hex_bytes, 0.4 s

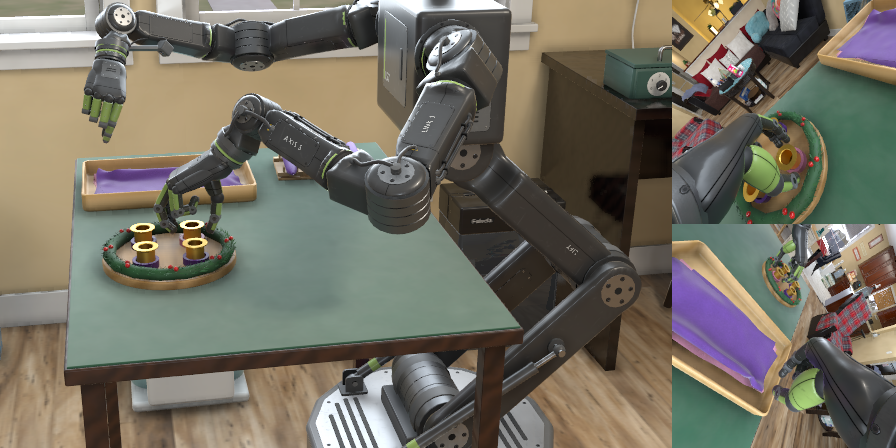R -435 620 1984, -24 97 -6, 21 0 -98, 5, tips 15 32 124, 16 61 125, 6 44 74, -10 40 66, -22 39 60. L -233 672 1652, -5 100 1, 100 5 2, 46, tips 15 -16 124, 24 -77 125, 7 -77 125, -10 -40 65, -21 -39 59. Base. Camera 720, 0 38 93, 100 -1 0

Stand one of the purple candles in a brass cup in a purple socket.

800800800800800800F1F8008008008008008008008008008008008008008008008057E9654800800800848800800800800800800800800800800800800800800800800800800
